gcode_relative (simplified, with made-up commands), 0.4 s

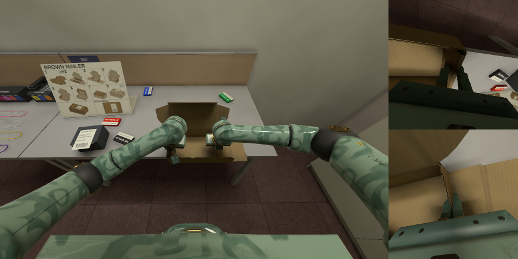R 506 -108 767, 34 0 -94, 0 -100 0, 2. L 462 116 814, 24 23 -94, -3 97 23, 20. Base. Head 0 52. Camera 148 0 1343, 62 0 -78, 0 -100 0

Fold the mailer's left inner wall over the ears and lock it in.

T1 G91 G1 X0.0 Y0.0 Z0.0 A0.0 B0.0 C0.0 S0.0
T2 G91 G1 X-0.3 Y1.1 Z0.2 A-3.3 B-0.3 C-0.1 S0.2
